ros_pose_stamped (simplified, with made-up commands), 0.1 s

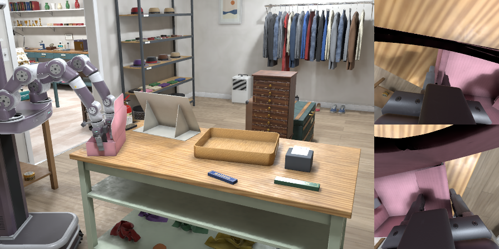R 504 -101 833, 10 10 -99, -4 -99 -10, 64. L 507 119 813, 2 1 -100, -3 -100 -1, 13. Base. Camera 1036 -1930 1514, -3 95 -30, 100 3 -2
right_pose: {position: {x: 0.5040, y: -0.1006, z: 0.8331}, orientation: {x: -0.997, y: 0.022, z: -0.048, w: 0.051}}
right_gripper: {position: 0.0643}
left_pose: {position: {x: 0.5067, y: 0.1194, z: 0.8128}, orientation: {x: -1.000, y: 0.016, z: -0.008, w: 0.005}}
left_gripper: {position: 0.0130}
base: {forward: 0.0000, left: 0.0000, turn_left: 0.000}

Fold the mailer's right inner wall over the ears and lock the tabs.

right_pose: {position: {x: 0.5060, y: -0.1053, z: 0.8233}, orientation: {x: -0.996, y: 0.022, z: -0.088, w: -0.005}}
right_gripper: {position: 0.0564}
left_pose: {position: {x: 0.5064, y: 0.1191, z: 0.8135}, orientation: {x: -1.000, y: 0.017, z: -0.002, w: 0.001}}
left_gripper: {position: 0.0000}
base: {forward: 0.0000, left: 0.0001, turn_left: 0.000}
